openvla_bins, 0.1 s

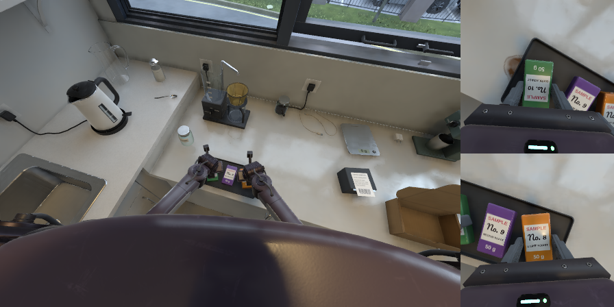R 84 123 861, -2 26 97, 99 -10 5, 60. L -94 93 878, -3 25 97, 99 -11 6, 57. Base. Camera 839, 0 -49 -87

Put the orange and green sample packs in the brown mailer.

128 128 128 128 128 128 123 128 128 128 128 128 128 123 128 128 128
